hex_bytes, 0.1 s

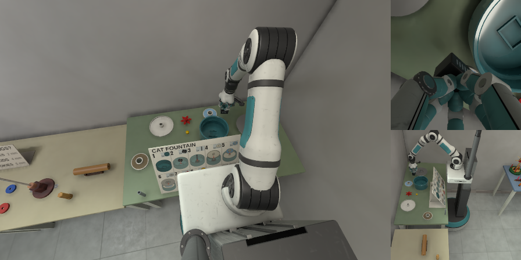R 190 790 624, 0 100 1, -98 0 19, 3, tips 0 -10 147, 10 -3 147, 5 8 147, -6 7 147, -9 -3 147. Base. Head -10 60. Camera 957, 0 87 50, 100 0 0

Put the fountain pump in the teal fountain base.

90C86B7F37F880881AEC6800800800800800800800800800800800800800800800800800800800800
